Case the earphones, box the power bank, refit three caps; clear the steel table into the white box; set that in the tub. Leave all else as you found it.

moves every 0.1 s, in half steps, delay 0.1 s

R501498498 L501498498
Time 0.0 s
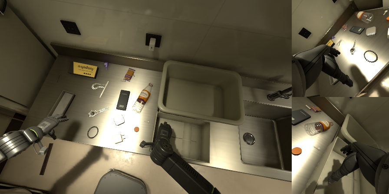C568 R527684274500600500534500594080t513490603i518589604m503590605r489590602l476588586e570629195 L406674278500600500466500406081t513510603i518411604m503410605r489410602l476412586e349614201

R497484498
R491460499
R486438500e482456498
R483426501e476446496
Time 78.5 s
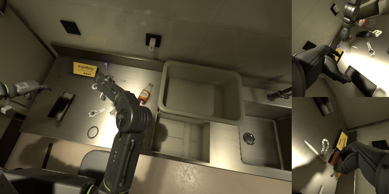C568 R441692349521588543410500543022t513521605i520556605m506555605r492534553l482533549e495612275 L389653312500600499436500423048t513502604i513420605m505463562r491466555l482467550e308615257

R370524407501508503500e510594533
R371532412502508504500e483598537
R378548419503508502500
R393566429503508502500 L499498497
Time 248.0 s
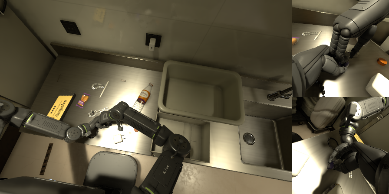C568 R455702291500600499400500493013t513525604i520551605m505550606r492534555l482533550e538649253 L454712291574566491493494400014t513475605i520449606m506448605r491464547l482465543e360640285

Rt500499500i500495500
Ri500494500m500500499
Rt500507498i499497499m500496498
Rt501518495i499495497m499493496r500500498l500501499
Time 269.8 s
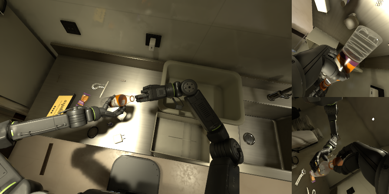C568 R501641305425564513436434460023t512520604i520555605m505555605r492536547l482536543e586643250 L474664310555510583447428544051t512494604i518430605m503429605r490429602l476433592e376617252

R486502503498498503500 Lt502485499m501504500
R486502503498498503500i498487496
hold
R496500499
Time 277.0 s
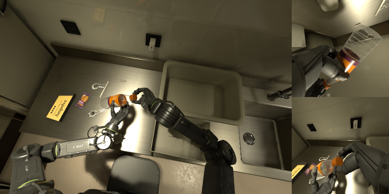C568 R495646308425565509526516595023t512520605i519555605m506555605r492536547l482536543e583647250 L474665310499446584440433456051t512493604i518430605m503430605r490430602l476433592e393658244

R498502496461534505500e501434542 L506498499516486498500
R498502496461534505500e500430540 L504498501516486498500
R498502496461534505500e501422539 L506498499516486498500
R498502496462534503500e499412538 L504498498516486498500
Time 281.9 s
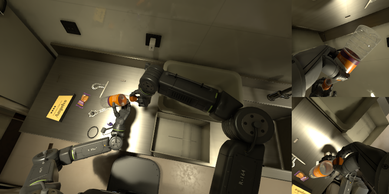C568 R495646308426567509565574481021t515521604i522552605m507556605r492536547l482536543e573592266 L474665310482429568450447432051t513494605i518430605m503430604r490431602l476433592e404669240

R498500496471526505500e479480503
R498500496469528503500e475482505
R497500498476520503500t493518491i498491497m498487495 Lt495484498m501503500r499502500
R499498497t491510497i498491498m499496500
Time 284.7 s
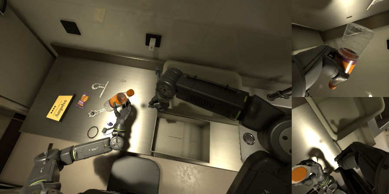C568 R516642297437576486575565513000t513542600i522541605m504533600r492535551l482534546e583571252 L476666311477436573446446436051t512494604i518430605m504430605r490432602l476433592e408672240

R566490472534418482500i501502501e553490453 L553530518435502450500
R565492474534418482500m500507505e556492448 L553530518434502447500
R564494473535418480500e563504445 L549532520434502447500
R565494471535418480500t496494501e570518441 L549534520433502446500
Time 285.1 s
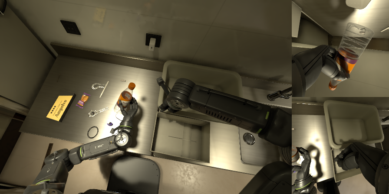C568 R527641293454585476565551557000t514541600i522542605m504532600r492535551l482534546e592570244 L484672315464473589431444455051t513493604i517429605m503430606r490432602l476433592e417675240

R565494471535418480500m499508505e574526436 L546534521433502446500
R566494472534418482500e574530429 L546534521432502447500
R566496472534418482500e572534421 L543536522432502447500
R565498471534418482500 L542538523432500447500
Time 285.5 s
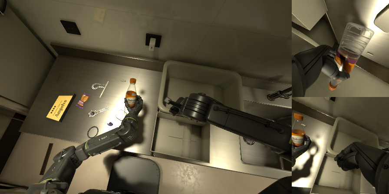C568 R539641289474594477535531589000t514541599i523543606m504532600r492535551l482534546e604574233 L491680319463518591415454475051t513493604i517429605m503430606r490432602l476433592e424676244

R565498471535418483500 L538540523433500446500
R565500471534418482500 L535542523433500446500
R563500474534422482500e561582404 L529546522433502446500
R557500475531430482500 L524550521433502446500
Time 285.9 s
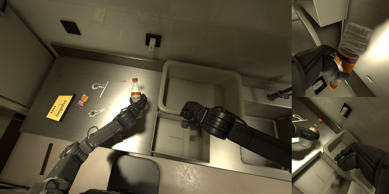C568 R550641285491599488493511599000t514541599i523543606m504532600r492535551l482534546e615585217 L498688323475560576404474489051t513493604i517429605m503430606r490432602l476433592e429675249

R543502483523448487500 L516560515441500451500
L508570510453500462500
R509500494505486496500 L501570506471500476500
L499560502
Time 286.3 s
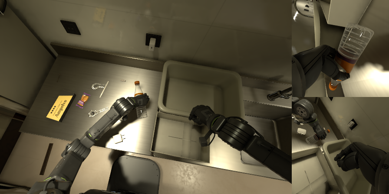C568 R557641283500600499467500594000t514541599i523543606m504532600r492535551l482534546e619592209 L501699325493584554400496494051t513493604i517429605m503430606r490432602l476433592e430674251

L498548499494500494500
L499536497t499485499i501510499m500504499r500502500
L498524496
hold
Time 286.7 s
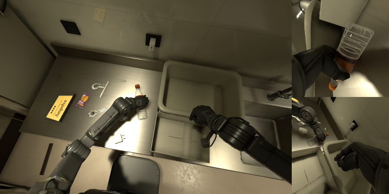C568 R558641283500600500465500594000t514541599i523543606m504532600r492535551l482534546e620592208 L502707325497587550400500494051t513493604i517429605m503430605r490432602l476433592e430675249

Rm500508505 L497506498
hold
hold
Rm500507504
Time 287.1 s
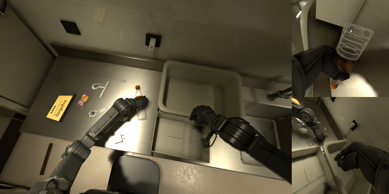C568 R558641283500600500465500594000t514540599i523543606m504532601r492535551l482534546e620592208 L502708325497587550400500494051t512493604i518429605m503430605r490432602l476433592e430675249

hold
R496498499i499499500
R494498498
hold
Lt502485499
hold
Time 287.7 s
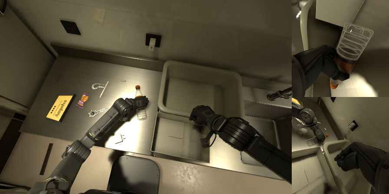C568 R557641283500600500465500594000t514540599i522543606m504532600r492535551l482534546e619592209 L502708325497587550400500494052t512494604i518429605m503430605r490432602l476433592e430675249

hold
Lt501490500i500506500m500503500
Lt500498500i500501500m500501500r500501500
Lt500501500i500499500m500499500r500499500l500499500
Lt500501500i500499500m500498500r500498500l500498500
Lt500501500i500498500m500498500r500497500l500497500
L498498499t500502500i500498500m500497500r500497500l500497500
Lt500506500i500493500m500493500r500491500l500491499
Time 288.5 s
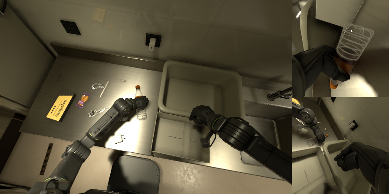C568 R557641283500600499465500594000t514540599i522543606m504532600r492535551l482534546e619592209 L501708325497587550400500494057t512496604i518426605m503427605r490430602l476430592e430675249

Lt501511500i500488500m500488500r500486500l500485496
Lt501512499m500487500r500484500l500486495
Lt501507499i500492499
Ri501500500
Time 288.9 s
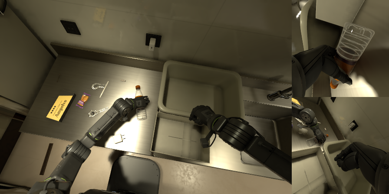C568 R557641283500600499465500594000t514540599i522543606m504532600r492535551l482534546e619592209 L501708325497587550400500494081t513508604i518414605m503414606r490414603l476415588e430675249

Ri501500500
Ri500500499
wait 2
Rt495495501
hold
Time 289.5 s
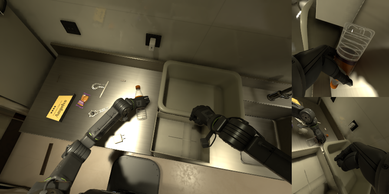C568 R557641283500600499465500594000t514540599i522542605m504532600r492535551l482534546e619592209 L502708325497587550400500494081t513509604i518412604m503412606r490412602l476413587e430675249

hold
Rt495495501
hold
Rt495495501i501502501 L498498499
hold
Rt495495501 L498490496
Ri500501500 L498464489
L494436479495492497500
L483406465481476492500
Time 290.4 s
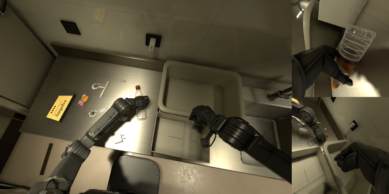C568 R557641283500600499465500594000t514539598i523543606m504532600r492535551l482534546e619592209 L501705324497587550400500494081t513509604i518412604m503412606r490412602l476413587e430675249

L464390450466456487500e481494499
L441386437454444482500e454484508
L424392430451436480500e425470515
L413402425448436480500e391446526
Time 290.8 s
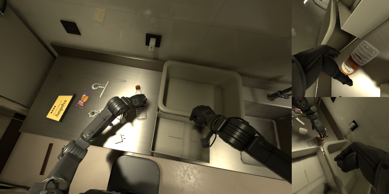C568 R557641283500600499465500594000t514539598i522542606m504532600r492535551l482534546e619592209 L496689316494594533404504471081t513509604i518412604m503412606r490412602l476413587e426674249

R496498499 L412414427450438481500e370422534
Rt494495501m499508505 L421432435458448484500e377416529
L438452449467460488500e403428520
L462472467478476493500e440452511
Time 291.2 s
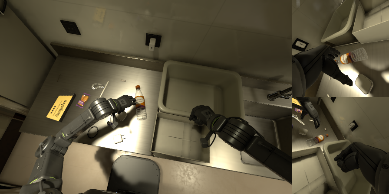C568 R557641283500600499465500594000t514539598i522542606m504532600r492535551l482534546e619592209 L482675303499600505421502439081t513509604i518412604m503412606r490412602l476413587e404662254

L481486482
hold
hold
hold
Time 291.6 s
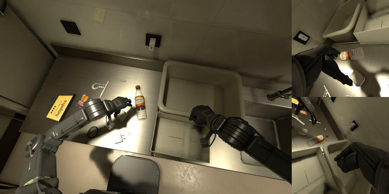C568 R557641283500600499465500594000t514539598i522542606m504532600r492535551l482534546e619592209 L480674301500600500424500435081t513509604i518412604m503412606r490412602l476413587e400658254

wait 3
L497498498
L496498499
hold
hold
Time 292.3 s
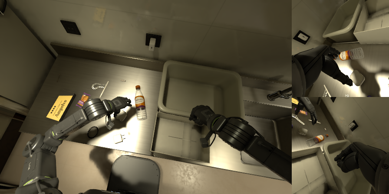C568 R557641283500600499465500594000t514539598i522542606m504532600r492535551l482534546e619592209 L479673301500600500424500435081t513509604i518412604m503412606r490412602l476413587e400658254

hold
hold
B500505500
B500516500
B500529500
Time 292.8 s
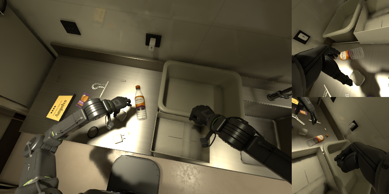C568 R556641283500600500465500594000t514539598i522542606m504532600r492535551l482534546e617592209 L478673302500600500424500435081t513509604i518412604m503412606r490412602l476413587e397658254

B500542500
B500552501
B500557501
B500559501
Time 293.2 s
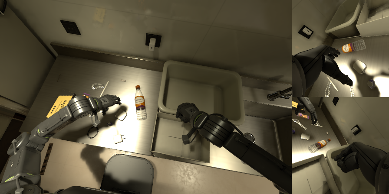C568 R536641286500600500465501594000t514539598i522542606m504532600r492535551l482534546e595592214 L458673305500600500424500435081t513509604i518412604m503412606r490412602l476413587e376658258

B500557500
B500551500
B500542500
B500531500
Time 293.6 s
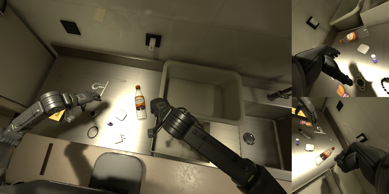C568 R514641290500600499465501594000t514539598i522542606m504532600r492535551l482534546e578592216 L436674309500600500424500435081t513509604i518412604m503412606r490412602l476413587e358658261

B500517500
hold
hold
hold
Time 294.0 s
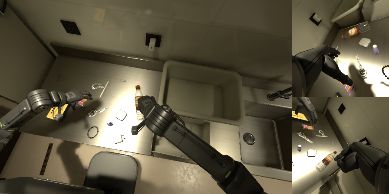C568 R506641292500600499465501594000t514539598i522542606m504532600r492535551l482534546e569592217 L428674310500600500424500435081t513509604i518412604m503412606r490412602l476413587e350658263

Ri500501500
hold
L494500498
Ri501501500
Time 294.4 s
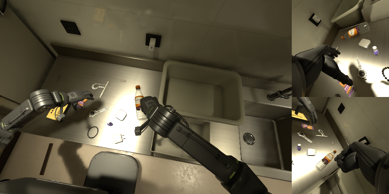C568 R507641291500600500465500594000t514539598i522542606m504532600r492535551l482534546e569592218 L429673310500600500424500435081t513509604i518412604m503412606r490412602l476413587e350658262

hold
hold
Rt495495501
hold
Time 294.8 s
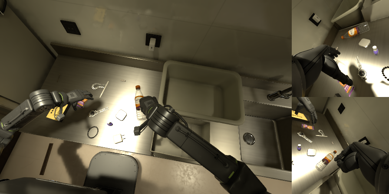C568 R507641291500600499465500594000t514539598i522542605m504532600r492535551l482534546e569592218 L429673310500600500424500435081t513509604i518412604m503412606r490412602l476413587e350658262

hold
Rt495494501i502504501m499507504
Rt495488503i502515503m499500498
Rt494470505i500530503m498498487r500499501l500500501
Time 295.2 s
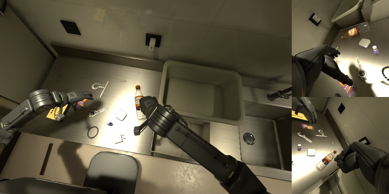C568 R506641291500600499465500594000t513538598i523542606m504532600r492535551l482534546e569592218 L429673310500600500424500435081t513509604i518412604m503412606r490412602l476413587e350658262

Rt493459504i495541500m498501472r500499503
Rt494457500i492536496m500505469r500498503l500499503
Rt500473497r500499503l500499503
Rt500487498i496511497m502505491
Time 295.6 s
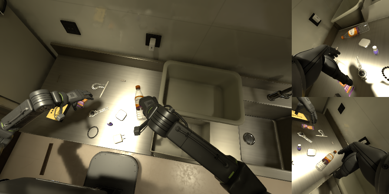C568 R506641291500600499465500594049t507495602i518582606m502533569r492533554l482533548e569592218 L429673310500600500424500435081t513509604i518412604m503412606r490412602l476413587e350658262

Rt502496500i497505498
Rt503499501m501502498r500501501
Rt503501501
Rm501500499
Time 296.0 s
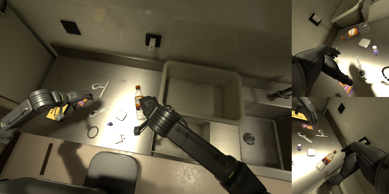C568 R506641291500600499465500594062t510488602i514589604m504537563r492534555l482533550e569592218 L429673310500600500424500435081t513509604i518412604m503412606r490412602l476413587e350658262

Rt501501501
R497500501t501504501i499493502 L499496497
R491506518500504500500t501510499i499488497 L499474497e492476519
R481516540500508500500t501515493i499484490 L498444499e481446540
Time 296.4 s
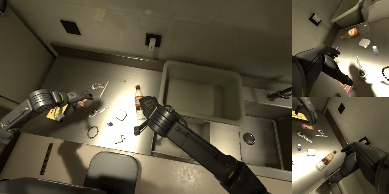C568 R506641292500600500466500594054t512493603i513582605m505536563r492534555l482533550e569591219 L429673310500600500424500435081t513509604i518412604m503412606r490412602l476413587e349657263

R466528573500516500500t501516488i500487486 L498406499e471406562
R454538602500520500500t501512489i500491490 L497380501e466374573
R446544621503524499500t502512493i501490496 L496364499e470358571
R441548629503526499500t502511497i501491499 L497360498e475356560
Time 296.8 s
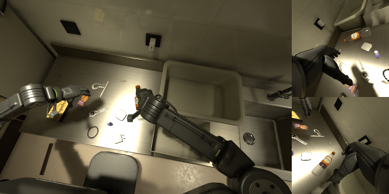C568 R501646304500600499473501596030t512509592i513568592m505536563r492534555l482533550e565587230 L429659310500600500424500435081t513509604i518412604m503412606r490412602l476413587e346646271

R440550631503528499500i501495500 L496374495e486374543
R439550632503528499500t500503499i500500499 L499400494e493402529
R439550632504528501500t500503499i501497498m500500499r500500499 L498434496e493438514
R438552634504528501500t499496500i500498500m501500500r499500500
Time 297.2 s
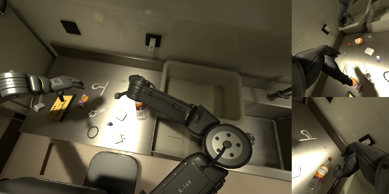C568 R492654325501600498488502599018t514518590i514562591m505536563r492534555l482533550e551586252 L429640310500600500424500435081t513509604i518412604m503412606r490412602l476413587e343625279

R438552634504528501500t500501501
R438550634504528501500t501506499i501494499m500500499r500500499
R440550631503528499500t500501500i500500501m499500500r500500501
R443546626503526499500t501500500i500501500e359568572
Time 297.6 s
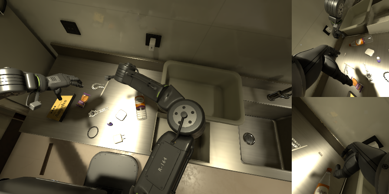C568 R481663350500600499505501600012t514521590i515556591m505536562r492534555l482533550e528595273 L428637310500600500424500435081t513509604i518412604m503412606r490412602l476413587e342621280

R453540608504522501500t500498501m500500501r500500501e367564556
R462530583504518501500e385558539
R476518551
hold
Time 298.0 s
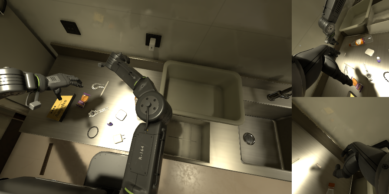C568 R474669365500600499516501599016t514519591i514559591m505536563r492534556l482533550e510604280 L428637310500600500424500435081t513509604i518412604m503412606r490412602l476413587e342621279

hold
R502500501
hold
hold
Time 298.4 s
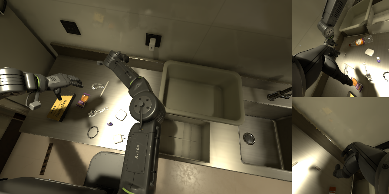C568 R473670366500600500516500599016t514519591i514559591m505536563r492534556l482533550e508605280 L428637310500600500424500435081t513509604i518412604m503412606r490412602l476413587e342621279

hold
R502498497
R505498496 L502498497
R506496494 L505498496
hold
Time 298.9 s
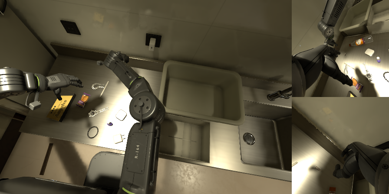C568 R474670366500600500516500599016t514519591i514559591m505536563r492534556l482533550e508605280 L428637310500600500424500435081t513509604i518412604m503412606r490412602l476413587e342621279

R503498495
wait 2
R502500497 L502500497
R502506497e497514501 L502508497e502510501
R502520497e497526501 L502522497e502524501
